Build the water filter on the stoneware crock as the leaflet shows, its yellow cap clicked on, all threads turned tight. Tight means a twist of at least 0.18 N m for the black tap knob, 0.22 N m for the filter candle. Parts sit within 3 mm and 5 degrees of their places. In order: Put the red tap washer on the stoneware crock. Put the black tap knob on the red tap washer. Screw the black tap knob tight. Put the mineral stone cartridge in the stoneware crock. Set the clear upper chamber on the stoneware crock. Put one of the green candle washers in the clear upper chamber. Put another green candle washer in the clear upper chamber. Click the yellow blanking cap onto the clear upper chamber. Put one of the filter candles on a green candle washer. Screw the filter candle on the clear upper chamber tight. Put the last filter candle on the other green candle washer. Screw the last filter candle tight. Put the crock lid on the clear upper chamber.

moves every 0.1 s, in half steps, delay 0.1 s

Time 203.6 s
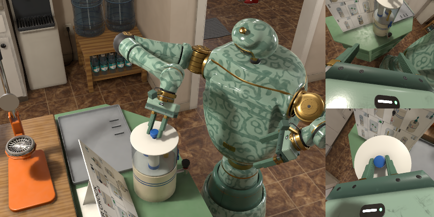C540 R499744505472579445410499544030e468702591 L582732474430567525534500594110e686726459

hold
hold
hold
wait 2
R507482512
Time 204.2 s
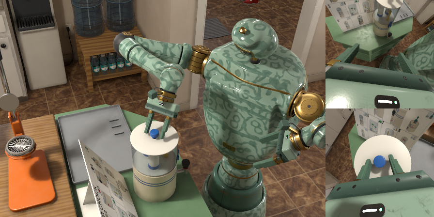C540 R499744505472579445410499544049e468702591 L582732474430567525534500594110e686726459

R511466528500500500505
R493460545
R469462559500500500506
R444472568
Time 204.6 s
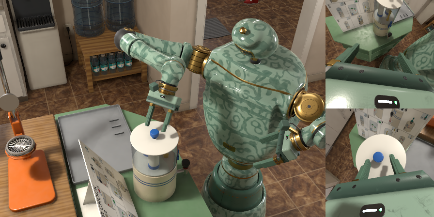C540 R499738511472579445410499544054e468700597 L582732474430566526534500594110e686726459

R425482569500500500506
R419486569
R425488567502500499503
R439490555
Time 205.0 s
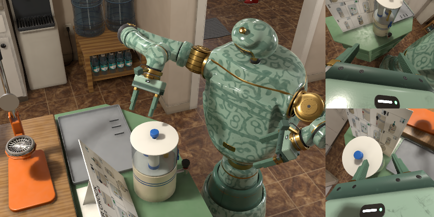C540 R484733525472578445410499544066e470708620 L582732474430566526534500594110e686726459

R455492540
R475496520
hold
hold
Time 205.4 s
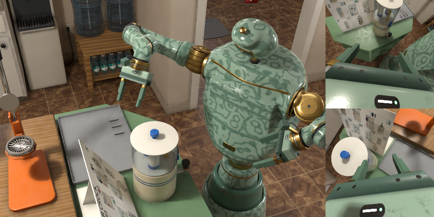C540 R474731534473579445410499544069e473713631 L582732474430566525534500594110e686726459

hold
hold
hold
hold
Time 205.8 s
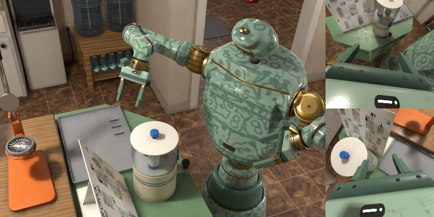C540 R474732534472579445410499544069e473713631 L582732474430567525534500594110e686726459

hold
hold
hold
hold
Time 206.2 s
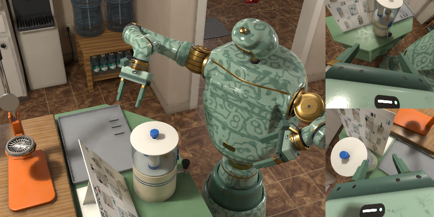C540 R474732534472579445410499544069e473713631 L582732474430567525534500594110e686726459

hold
hold
hold
hold
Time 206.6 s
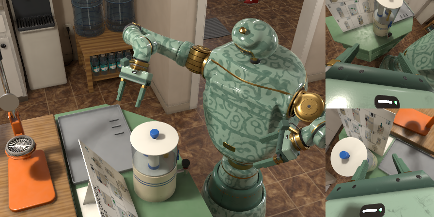C540 R474732534472579445410499544069e473713631 L582732474430567525534500594110e686726459

done
